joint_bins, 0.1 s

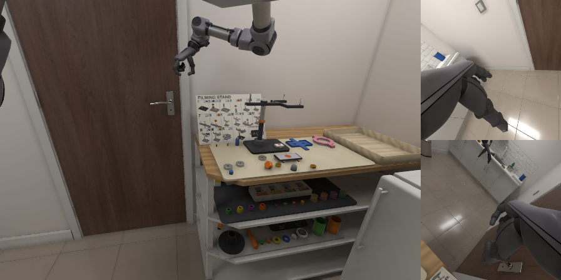R joints 8 55 105 84 -80 -46, 456 -421 388, 0 0 -100, 50 86 0, 22, tips 15 21 109, 23 72 109, 5 43 74, -11 40 66, -27 38 59. L joints 21 21 79 22 -64 -4, 592 424 272, 0 0 -100, -100 0 0, 96, tips 15 12 123, 26 -105 124, 5 -106 125, -16 -106 122, -40 -102 103. Torso joints 788. Base. Camera -222 369 471, 51 -77 -38, -83 -55 1

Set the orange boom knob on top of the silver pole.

128 128 128 128 128 128 66 128 126 132 128 131 133 128 128 128 128 128 128 128 128 128 128 128 128 128 128 128 255 128 128 128 128 128 128 128 128 128 128 128 128 128 128 128 128 128 128 128
